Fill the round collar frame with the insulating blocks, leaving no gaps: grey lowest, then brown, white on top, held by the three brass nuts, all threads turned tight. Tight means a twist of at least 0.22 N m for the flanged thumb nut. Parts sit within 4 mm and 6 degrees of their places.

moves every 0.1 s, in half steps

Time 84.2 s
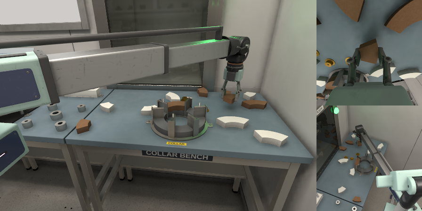C526 R576585444500600500580500440045e557530430

R421378476500588500500
R397416469500612500500
R382452467500624500500
R375480464500630500500
R373494464500630500500
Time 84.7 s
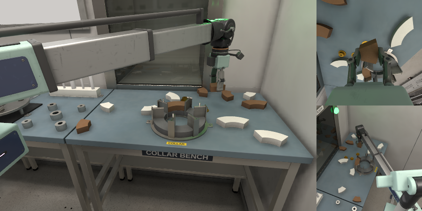C526 R556571438500600500515500401045e538515424

R372498463500630500500
R372500463500630500500
R372500463501632502500
R372500463501632502500
R370500463500630500500
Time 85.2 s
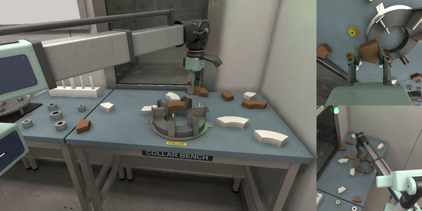C526 R530571431500600500433500426045e514515416

R372500463500630500500
R372500463500630500500
R373500464500628500500
R382500465501624502500
R393500471501614502500
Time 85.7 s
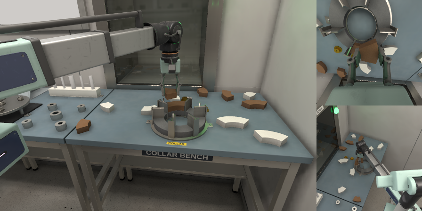C526 R505571424500600500400500503045e489515408

R420504477500590500500
R447510484500564500500
R473514492500536500500
R488514497
hold
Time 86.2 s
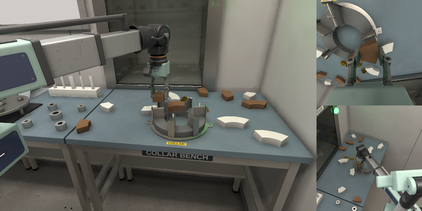C526 R496573422500600500408500538045e479517404

hold
hold
hold
R502512499
R500524500
R501538502
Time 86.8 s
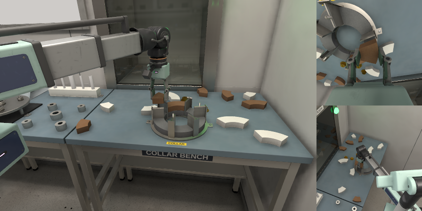C526 R496575421500600500408500539045e479518404

R501546502
R501562502
R501572502
R501568502
R500552500
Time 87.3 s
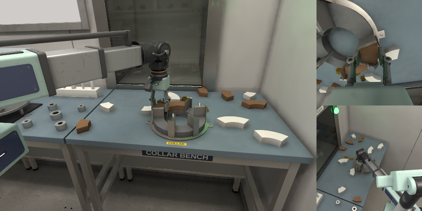C526 R496587422500600500408500538045e479529404

R500532500
R500518500500502500521
hold
hold
hold
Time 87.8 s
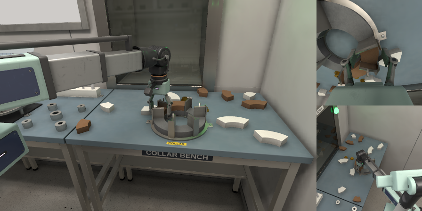C526 R496590422500600500408500539066e479532404

hold
hold
R500480500
R500456500
R500418500
R493394499500498500500
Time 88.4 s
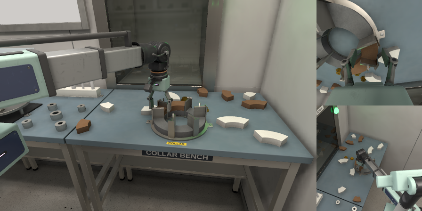C526 R496585422500600500408500539066e479527404

R469402494500496500500
R437428491498492501500
R394460483498486501500
R360482481500480500500
R339494477500474500500
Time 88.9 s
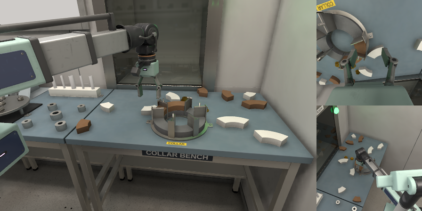C526 R483571420500600500406500533066e466516401

R329500475500472500500
R329500475500468500500
R327502476501466502500
R329506475501464502500
R329518475499466503500
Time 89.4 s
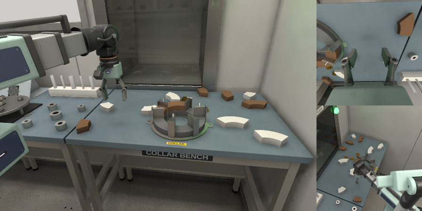C526 R449571415501600500401501512066e435516394

R338546475499466503500
R352574478501468502500
R383584484501474502500
R418578488501482502500
R453556492
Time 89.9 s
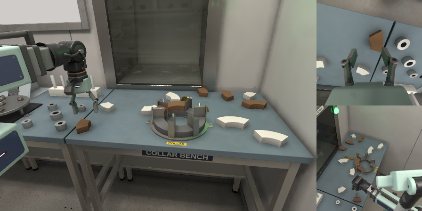C526 R422583411500600500400500492066e412526388

R479538496
R491520500500498500500
R498508501
hold
hold
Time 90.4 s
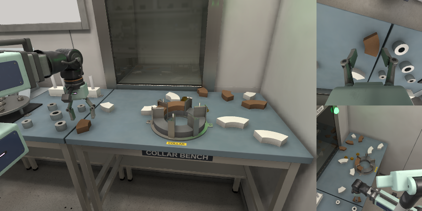C526 R419588411500600500401500490066e410530388

R500516500
R498530501
R498546501
R498550501
R500542500
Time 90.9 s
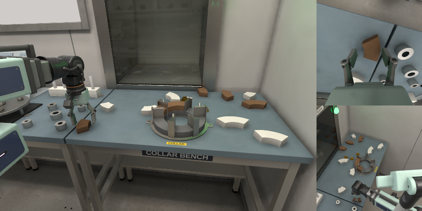C526 R419595411500600500401500490066e410534388

R500530500500500500467
R500516500
R500508500
hold
hold
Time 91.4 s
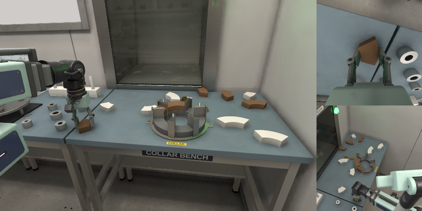C526 R419598411500600500401500490045e410538388

hold
R500498500
R500482500
R504458498
R516416497500496500500
R537384495500490500500
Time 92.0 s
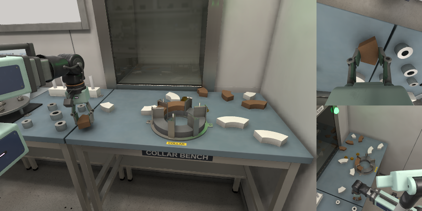C526 R420590411500600500401500489045e410533388

R571372488500478500500
R606382482500464500500
R635414475500450500500
R655448471500436500500
R666476470499428498500
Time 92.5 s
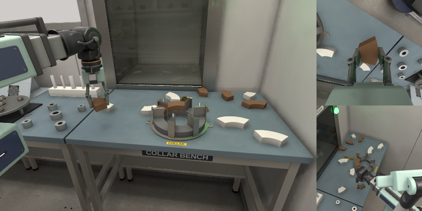C526 R442571407499600501408500461045e427517386

R670492469499422498500
R671498470499420498500
R670500469499418498500
R672500470499416498500
R672500470499414498500
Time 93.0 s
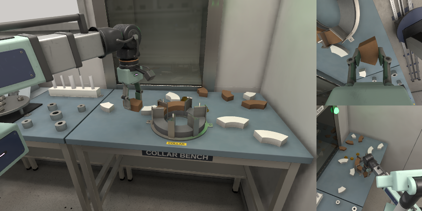C526 R476571401500600500442500419045e455516383

R672500470499414498500
R670500469499414498500
R666500470499418498500
R655502471499426498500
R624506478500442500500
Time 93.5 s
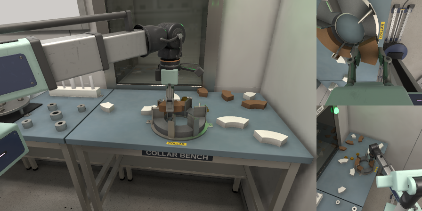C526 R508571395500600500494500400045e486515380

R589510483500460500500
R549512492
R523512497
R506508499
hold
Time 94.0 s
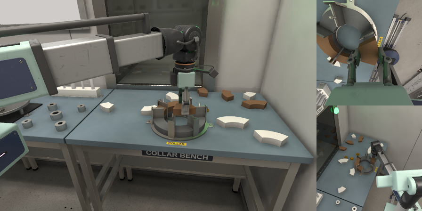C526 R517573393500600500507500400045e496517379

hold
hold
R498512501
R498524501
R498538501
R498546501
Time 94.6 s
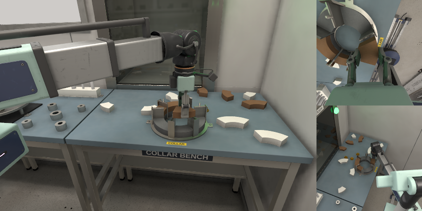C526 R517577393500600500507500400045e496520379

R498562501
R498572501
R500568500
R499552498
R500532500
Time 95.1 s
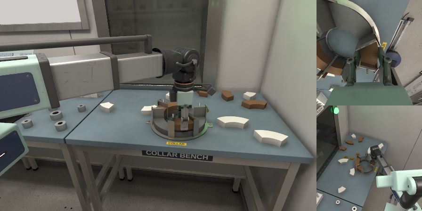C526 R517589393500600500507500400045e496530380

R500516500500500500520
R500506500
hold
hold
hold
hold
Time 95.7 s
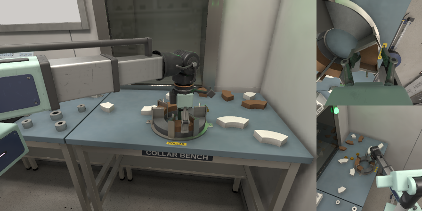C526 R517590393500600500507500400065e496532379

R500484500
R500462500
R500422500
R505392502500496500500
R523386512500482500500
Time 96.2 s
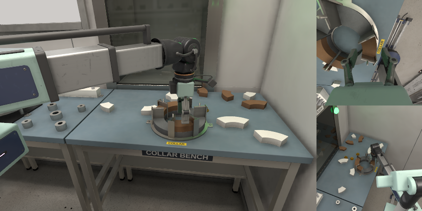C526 R517578394500600500507500400065e496524379

R549400522500462500500
R585434539500432500500
R615464552500408500500
R631486560500394500500
R634496561500392500500
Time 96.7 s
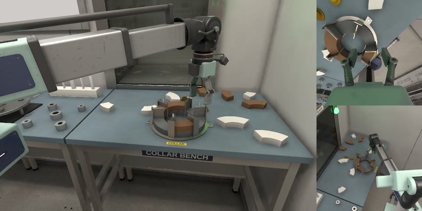C526 R535567402500600500555500417065e512512387

R611498549500410500500
R582500536499432498500
R546500521499460498500
hold
hold
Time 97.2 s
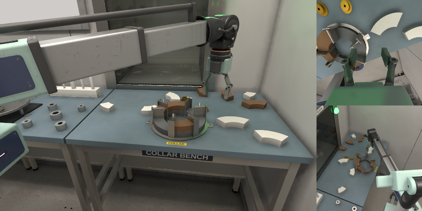C526 R549567408500600500582500443065e527512395

hold
hold
B501500501
B508500509
B520500524
B535499542
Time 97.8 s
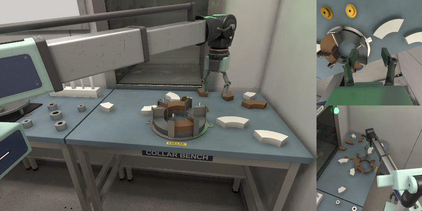C526 R549567415500600500585500447065e528512399

R503502501 B548498556
B558496566
B562493571
B560490571
B554488565
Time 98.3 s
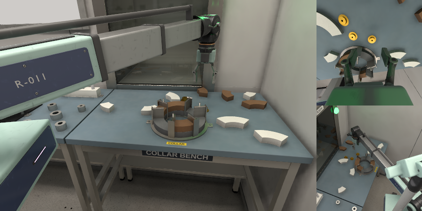C526 R546567449500600499595499468065e529512428

B544488554
B532490540
B517494523
hold
hold
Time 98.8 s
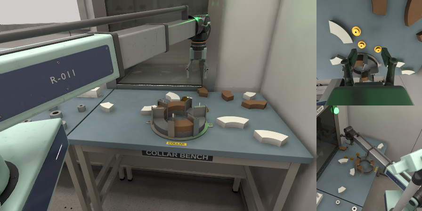C526 R541567461500600500598499478065e526512442

hold
hold
hold
hold
R509510516500496500500
R521524537500490500500
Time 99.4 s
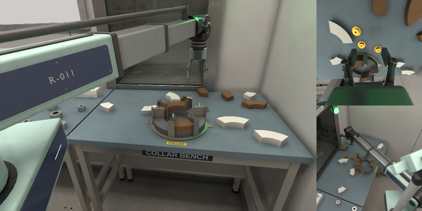C526 R542568462500600500598500479065e526512442

R540546570500482500500
R556568598500474500500
R566580615500470500500
R568584619500470500500
R556572598500474500500
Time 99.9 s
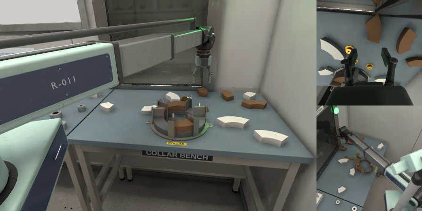C526 R553581482500600499600500496065e537523459

R540554570500482500500
R521538539
R510524517
R504516505502498499500
hold
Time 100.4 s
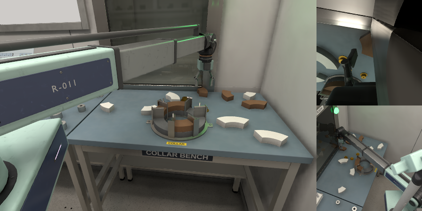C526 R557588488500600500600500502065e542530468

hold
hold
hold
R496516502
R495530502
R495546502
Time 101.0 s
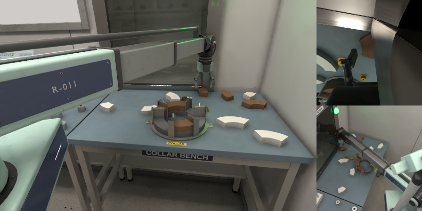C526 R556591488500600501600500502065e542532468

R496550502
R498544501
R498532501498500501467
hold
R501510502
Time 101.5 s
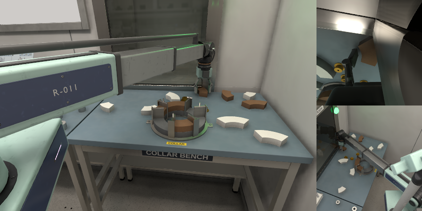C526 R556598488500600501600500502054e541539468

hold
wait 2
R501500502
R501484502
R500462500
R495420489498498501500
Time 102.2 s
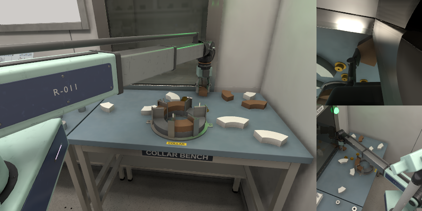C526 R556595488500600500600500502045e541538468

R490384472498494501500
R478372440500490500500
R468380407500484500500
R457410377500476500500
R450442358500468500500
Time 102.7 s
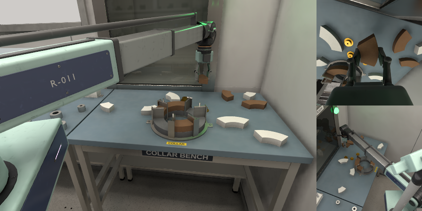C526 R551573474500600500599500512045e537518456

R446472349500460500500
R445488345500454500500
R445496345500452500500
R447498346498456501500
R447500351498464501500
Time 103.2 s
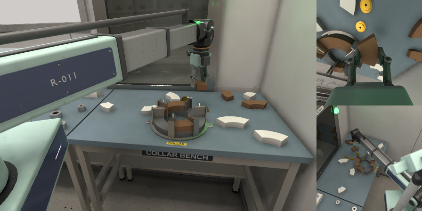C526 R540571443500600500591500541045e525515426

R451500360497472499500
R460504389500482500500
R471510421500488500500
R485514456
R494514481
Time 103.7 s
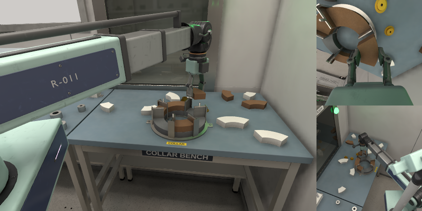C526 R533572425500600500586500551045e517516406

hold
R500504500
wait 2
R500502500500502500500
R499506498
R499514498
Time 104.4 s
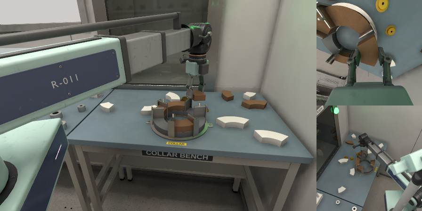C526 R533573424500600500586500551045e517518406

R499522498500502500500
R499532498
R502544499
R501560497
R502572499
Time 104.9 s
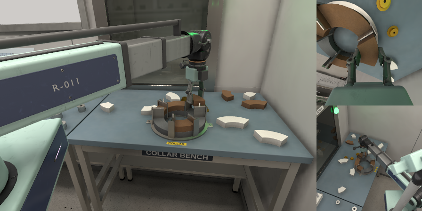C526 R533580424500600500587500550045e517523405

R500566500
R500552500
R500532500
R500518500500500500520
hold
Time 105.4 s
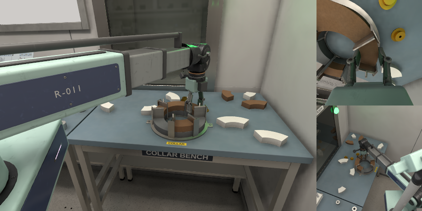C526 R533590424500600500587500550045e517532405

hold
hold
hold
hold
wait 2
R500482500
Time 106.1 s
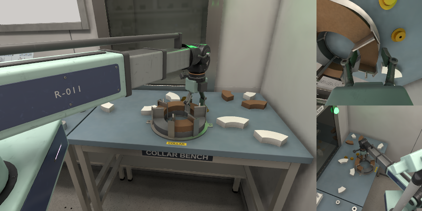C526 R533590424500600500587500550065e517532405

R500458500
R500422500
R502398504
R517402519500504500500
R539424538500510500500
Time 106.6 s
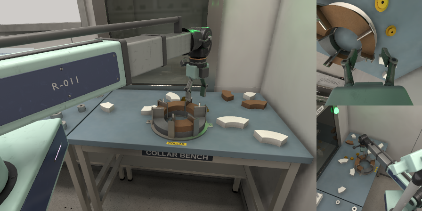C526 R534575425500600500587500549066e517520406

R569456568500518500500
R593480592500524500500
R609494609500534500500
R616500615500542500500
R620500618500550500500
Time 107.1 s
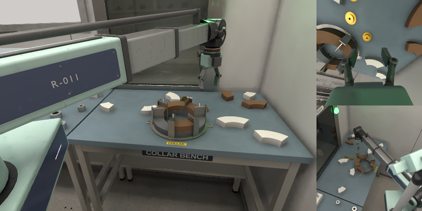C526 R553571444500600500595500530066e534515423

R620502618500552500500
R620508618500550500500
R617520617499546498500
R611548608499538498500
R600576598501530497500
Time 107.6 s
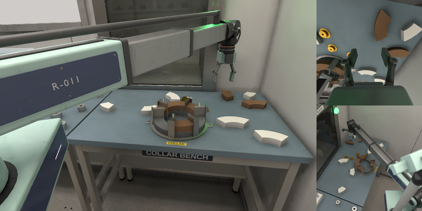C526 R576575466500600499600500499065e557517446

R577586575502520499500
R554576553502512499500
R528552529
R512534512
R504518505
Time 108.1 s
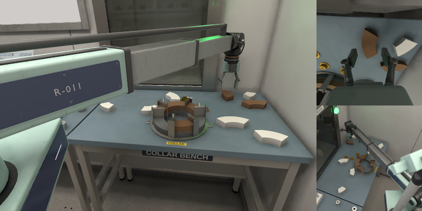C526 R585587475500600500600500492066e568530457

hold
hold
hold
hold
R500516500
R500532500
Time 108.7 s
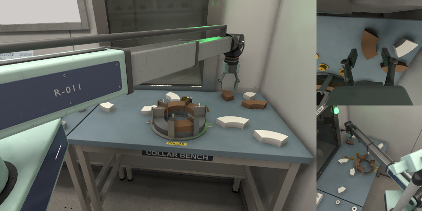C526 R585589475501600500600499492065e568531457

R500546500
R500550500
R500542500
R500532500500500500467
hold
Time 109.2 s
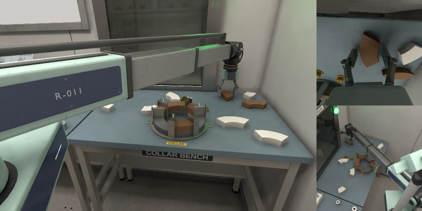C526 R585597475500600500600500492066e568538457

hold
hold
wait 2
R500498500
R500480500
R499454498500502500500
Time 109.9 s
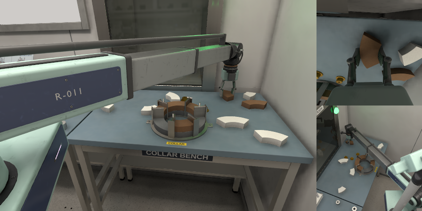C526 R585598475500600500600500492045e568539457

R494410492500514500500
R487376482500532500500
R472366462500564500500
R456380441500594500500
R443418420500618500500
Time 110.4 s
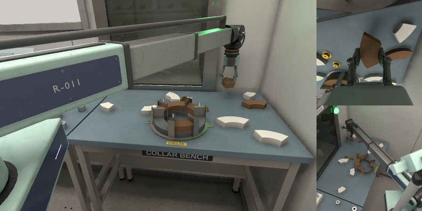C526 R582577471500600500594499465045e565520452

R434454409500630500500
R428482401500636500500
R427494399500638500500
R427498399500638500500
R427498399500638500500
